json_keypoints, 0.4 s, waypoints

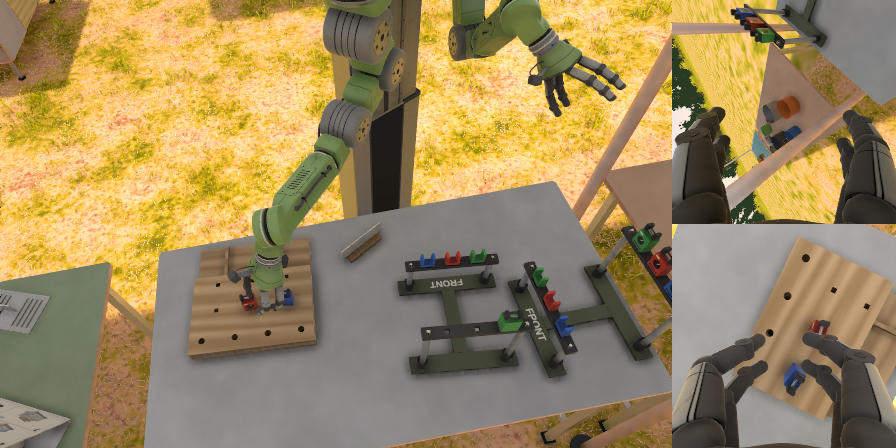R 232 -634 149, -1 -34 -94, -100 5 -1, 41, tips 18 -28 146, 18 29 146, -18 28 146, -18 -28 147. L 406 195 413, 73 26 -63, -66 3 -75, 126, tips 18 74 147, 18 -74 147, -18 -74 147, -18 74 147. Base. Camera 784 -699 1139, -51 28 -81, 58 81 -9
{"right": {"points": [233.6, -592.5, 261.8, 262.8, -635.0, 149.3, 202.1, -632.1, 148.8], "thumb": [17.9, -28.1, 146.3], "index": [18.4, 28.7, 146.4], "middle": [-18.4, 28.1, 146.5], "ring": [-18.4, -28.0, 146.7]}, "left": {"points": [318.4, 164.0, 488.5, 358.2, 197.4, 358.0, 454.4, 192.4, 467.9], "thumb": [18.4, 74.0, 146.6], "index": [18.4, -74.1, 146.5], "middle": [-18.4, -74.1, 146.5], "ring": [-18.4, 74.1, 146.5]}, "base": [0.0, 0.0, 0.000]}

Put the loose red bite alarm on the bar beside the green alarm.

{"right": {"points": [186.8, -613.8, 240.6, 199.2, -666.4, 129.2, 142.2, -645.3, 129.5], "thumb": [17.9, -28.0, 146.2], "index": [18.4, 29.4, 146.4], "middle": [-18.4, 28.3, 146.2], "ring": [-18.4, -27.7, 146.0]}, "left": {"points": [318.3, 163.4, 488.6, 358.2, 196.7, 358.1, 454.3, 191.8, 468.0]}, "base": [0.1, -0.1, 0.000]}
